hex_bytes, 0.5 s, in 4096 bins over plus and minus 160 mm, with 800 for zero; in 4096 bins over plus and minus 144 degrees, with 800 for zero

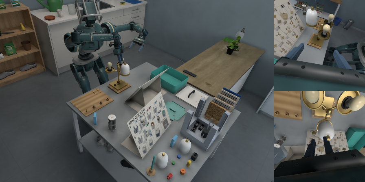R -72 849 1437, 21 97 -9, 38 0 93, 27. L 45 883 1732, -44 57 -69, -84 0 54, 99. Base. Camera 1193, 5 63 77, 100 -8 0

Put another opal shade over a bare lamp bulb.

89B75B7CB800800800C1980580180380080080018B800800800
